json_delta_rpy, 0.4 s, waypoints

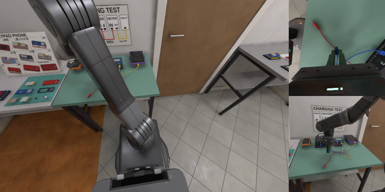R 464 283 911, 0 0 -100, 88 48 0, 11. Base. Camera -96 -8 1395, 59 -8 -80, -12 -99 0

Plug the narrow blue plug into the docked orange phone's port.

{"arm": {"position": {"x": 32.7, "y": 62.9, "z": -1.6}, "rotation": {"roll": 0.1, "pitch": 0.2, "yaw": -36.7}, "grip": 0.05}}
